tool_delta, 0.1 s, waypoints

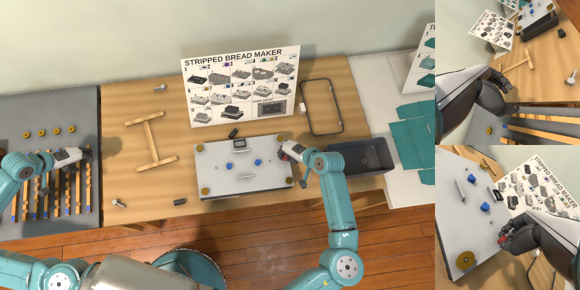R 244 1084 314, 0 100 0, -61 0 79, 0, tips 13 40 123, 29 58 125, 6 50 123. L -471 1051 281, 0 100 0, -76 0 -65, 35, tips 15 -22 124, 24 -72 125, 6 -72 125. Base. Camera 1195, 0 95 32, 100 0 0

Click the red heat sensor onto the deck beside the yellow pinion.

R500500505500500500500t507525488i491480491m500495497 L500499500500500500501t501500500i502500501m500500500 B500500500
